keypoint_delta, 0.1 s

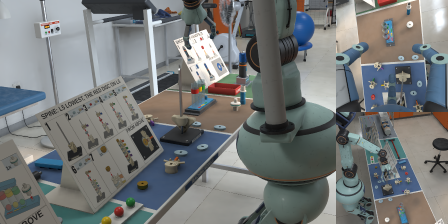R 100 232 1548, 13 85 52, 41 43 -80, 99, tips 0 -62 147, 48 28 147, -48 28 147. Base. Camera 590, -2 32 95, 100 5 0

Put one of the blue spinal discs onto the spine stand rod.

R522515520478526464429505478t500508500i490494500m510494500 B500500500
